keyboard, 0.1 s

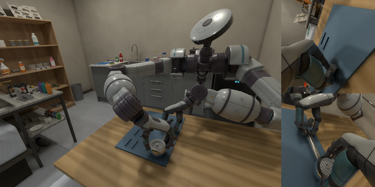R 49 428 455, 0 100 0, 98 0 18, 68, tips 22 9 153, 34 98 154, 9 96 154. L 127 455 594, -30 81 -51, 86 -1 -52, 9, tips 21 -37 153, 23 -78 155, 8 -54 93. Camera 485, -3 36 93, 100 7 0

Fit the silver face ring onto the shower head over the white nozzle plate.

R> s1 e10 x15 L> x3 index 0 1 0
